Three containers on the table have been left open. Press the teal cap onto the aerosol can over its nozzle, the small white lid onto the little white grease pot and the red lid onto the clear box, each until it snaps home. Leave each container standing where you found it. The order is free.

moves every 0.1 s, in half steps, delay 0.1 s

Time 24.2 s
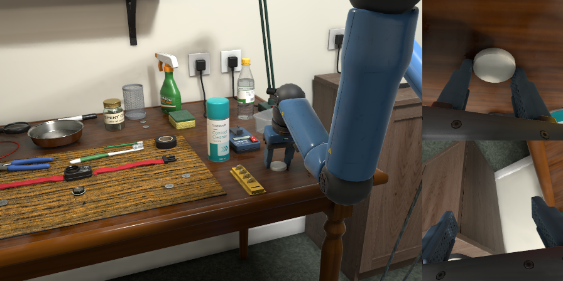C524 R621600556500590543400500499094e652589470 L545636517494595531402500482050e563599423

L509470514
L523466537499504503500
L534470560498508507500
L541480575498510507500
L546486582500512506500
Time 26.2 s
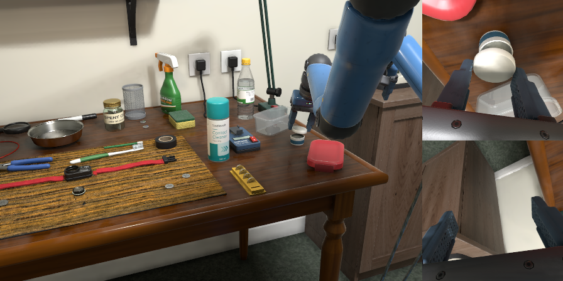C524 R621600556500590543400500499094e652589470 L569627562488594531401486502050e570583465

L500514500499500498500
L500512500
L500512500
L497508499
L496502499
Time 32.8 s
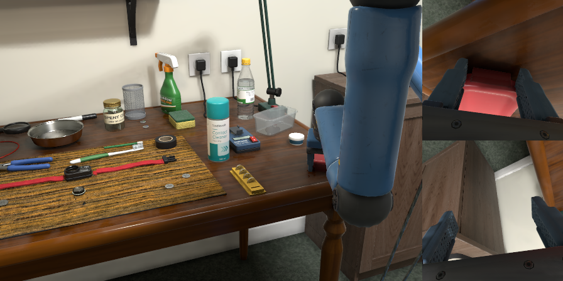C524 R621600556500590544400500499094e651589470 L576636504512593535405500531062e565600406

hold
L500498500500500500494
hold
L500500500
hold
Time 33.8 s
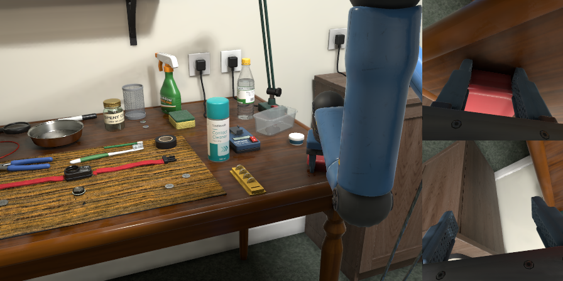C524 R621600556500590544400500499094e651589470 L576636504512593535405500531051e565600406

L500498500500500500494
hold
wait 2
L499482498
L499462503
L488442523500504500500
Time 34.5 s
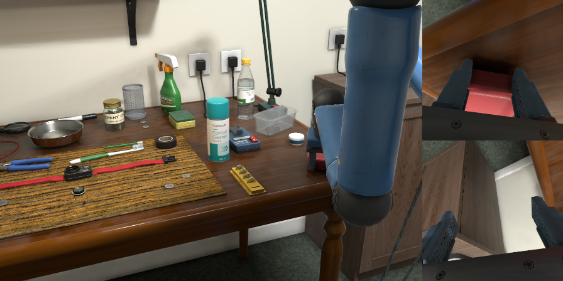C524 R621600556500590544400500499094e651589470 L576632505512593535405500531050e565600407

L477430545499510503500
L465436566497514505500
L457450581497516505500
L454462591499518504500
L450474592500520506500
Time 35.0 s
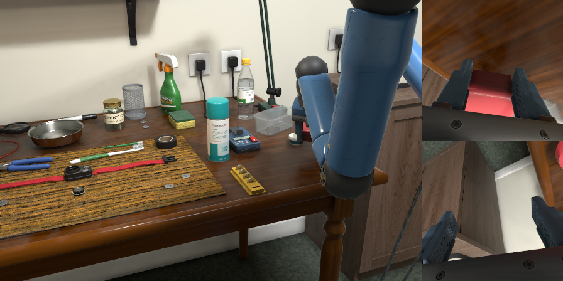C524 R621600557500590543400500499094e651589470 L566617523513594532410498543050e564598433

L450482592500520506500
L451486594500520506500
L449488595500520506500
L449490595500518506500
L449490596500518506500
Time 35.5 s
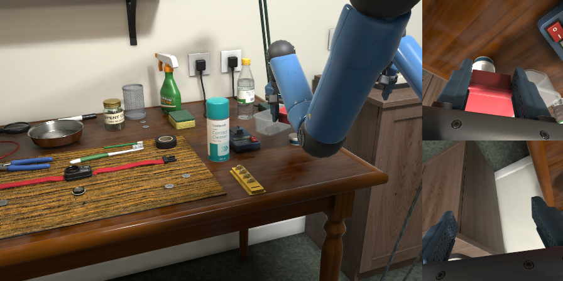C524 R621600556500590544400500499094e651589470 L552613550514595528420494560050e557586460

L451486594501520508500
L452482591501520508500
L456482586502518506500
L468492563501512504500
L480504536501506502500
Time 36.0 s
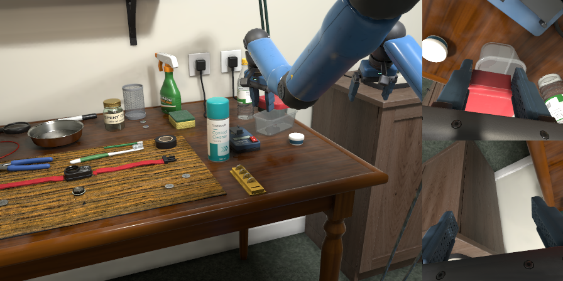C524 R621600557500590544400500499094e651589470 L539610573513596525432491573050e549566481

L492506515501504502500
hold
hold
hold
L501508502
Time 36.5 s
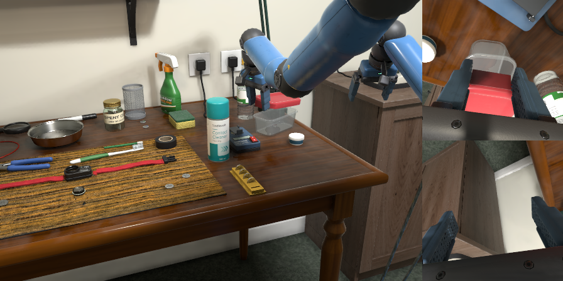C524 R621600556500590544400500499094e651589470 L538610575513596525434490574050e549563483

L501518502502500499500
L503520501
L503520501
L502520499
L499520498
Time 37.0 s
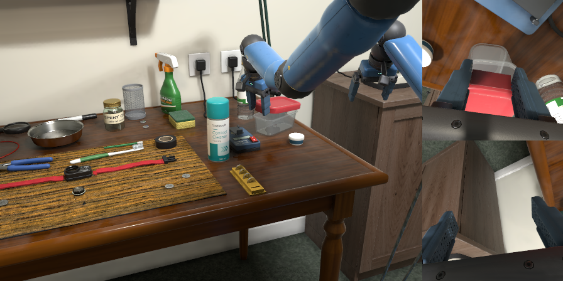C524 R621600556500590543400500499094e651589470 L538616575513596525434490574050e549564483

L497514497
L494506496
L494508494505500496500
L494516496508500491500
L493520498509500489500
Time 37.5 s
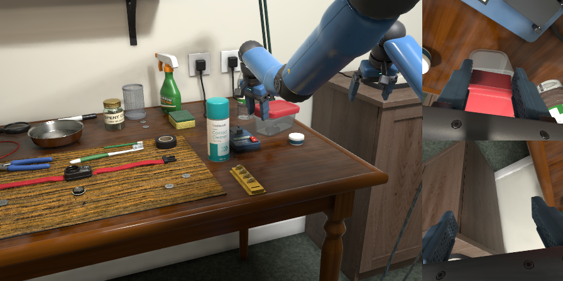C524 R621600557500590543400500499094e651589470 L537619574515595527433489574050e548565481

L492518501510502491500
L494514502506502494500
L495506504
L495502504499500496500
L497502503494500496500
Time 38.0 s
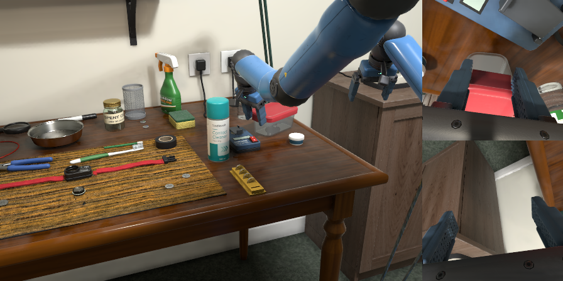C524 R621600556500590543400500499094e651589470 L536623575522592532433490574050e546567479

L499504503494500494500
L499502503494500494500
L498504501494500494500
L500504500494500496500
L502504499495500497500
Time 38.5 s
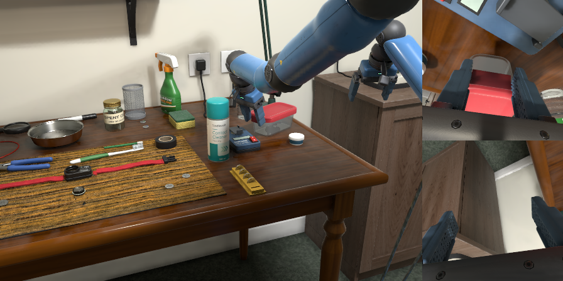C524 R621600556500590543400500499094e651589470 L535624575527593526433498574050e543560484

L502506499
L502504499
hold
hold
L500502500500500500512
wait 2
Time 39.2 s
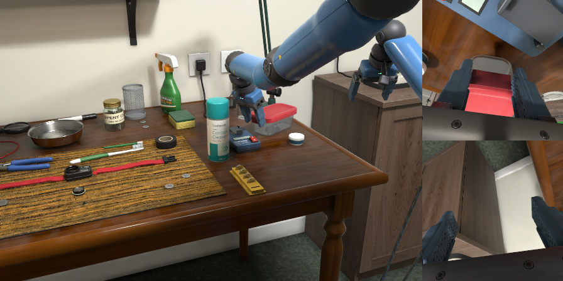C524 R621600556500590544400500499094e651589470 L535625576528593525433500574050e542557486

hold
hold
hold
hold
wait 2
L496486493
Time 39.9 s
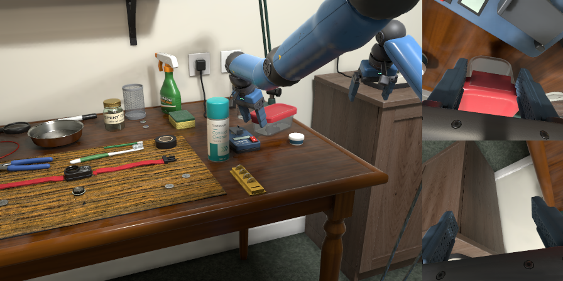C524 R621600556500590544400500499094e651589470 L535625575528593525433500574062e542557486

L490468489
L491450492503498497500
L501442502508494493500
L529460524515488487500
L555486547521484481500
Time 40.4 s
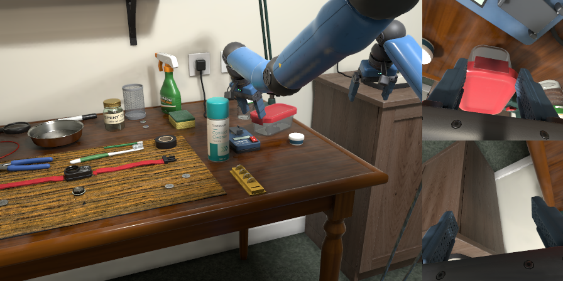C524 R621600556500590543400500499094e651589470 L534616575529591529431499573062e542562482

L566496561524482477500
L566498561524482477500
L562502555523484480500
L552510548522484482500
L531522530
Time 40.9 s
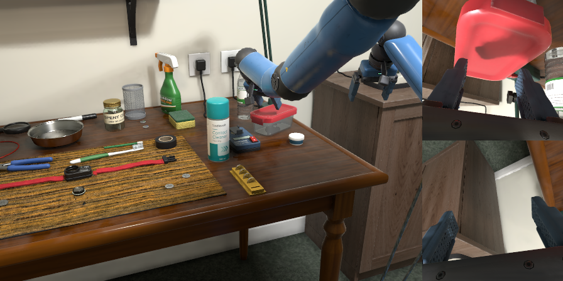C524 R621600557500590543400500499094e651589470 L550614589539576552421499561062e547564482

L511534509501498497500
L502536499496500501500
L499540496493500504500
L498554494490500508500
L498564494488500508500
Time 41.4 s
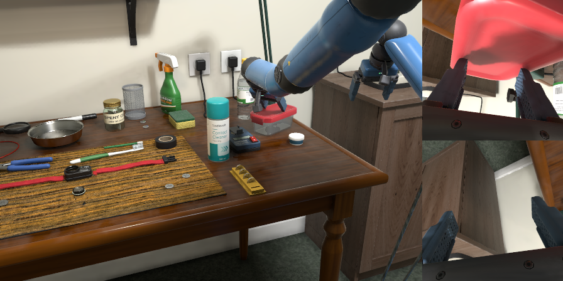C524 R621599556500590544400500499094e651589470 L554617594540572557418500557062e548560485

L498564492
L498562492
L500550494494500502500
R495508512 L495512512497500499500
hold
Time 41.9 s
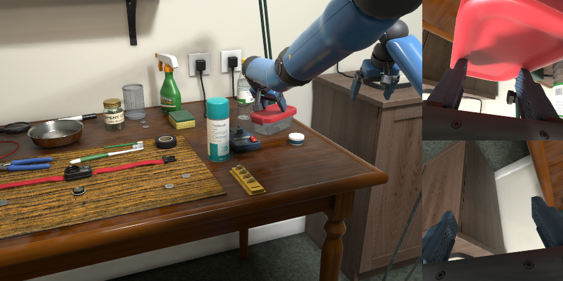C524 R621599555500590544400500499094e652589470 L554618594539573556418500557062e548558486

L498514507499500503500
hold
hold
R500500500 L503512495
L499510498
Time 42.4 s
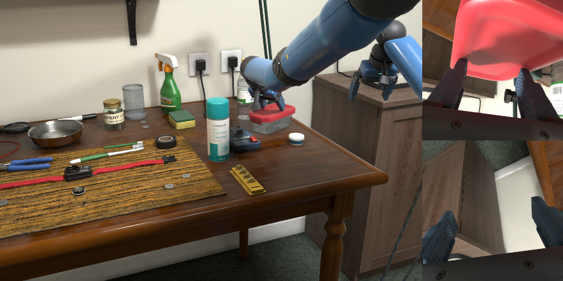C524 R621600556500590544400500499094e652589470 L554618595539573556418500557062e548557487

L500508500
R499500503 L500506500
hold
L501502497
L501486497
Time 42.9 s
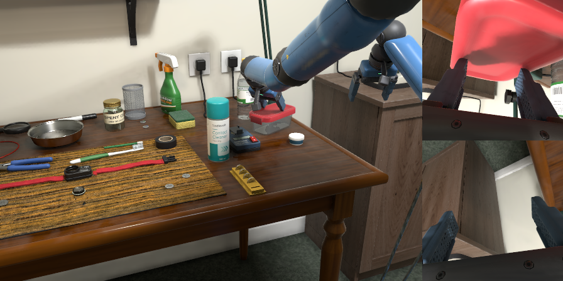C524 R621600556500590544400500499094e651589470 L554618596539573556418500557062e548557487

L500468494498500501532
L501454479500500500500
L502452461
L504458454
L503470457
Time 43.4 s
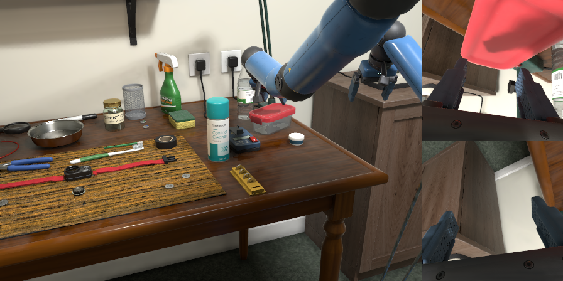C524 R621600557500590543400500499094e651589470 L554609591539574555418500557062e549566480

L502484466
L501494483
hold
hold
hold
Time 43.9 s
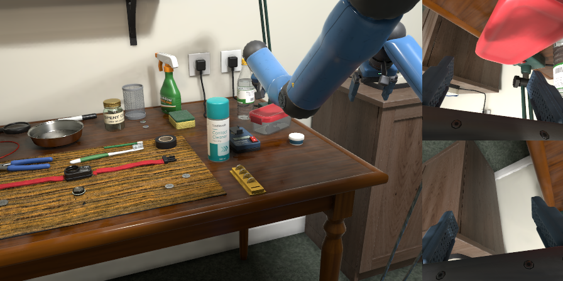C524 R621600556500590543400500499094e651589470 L555605584539574555418500557094e550573474

L500498500
hold
hold
hold
hold
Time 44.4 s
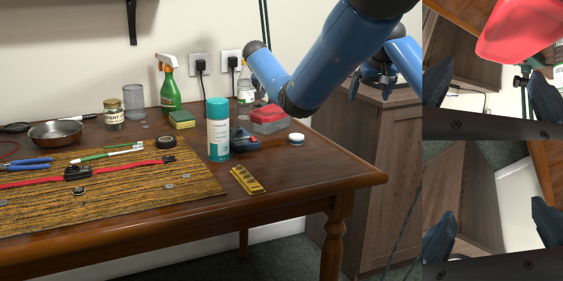C524 R621600556500590544400500499094e651589470 L555605584539573555418500557094e550573475

hold
hold
hold
hold
hold
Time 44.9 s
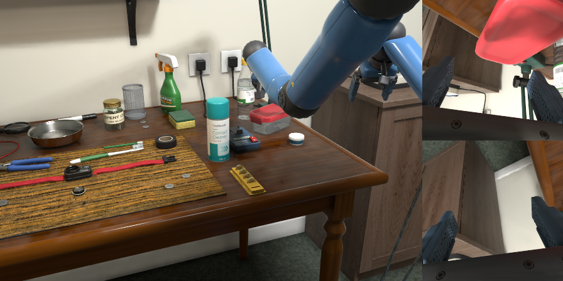C524 R621600556500590543400500499094e651589470 L555605584539573555418500557094e550573475

done
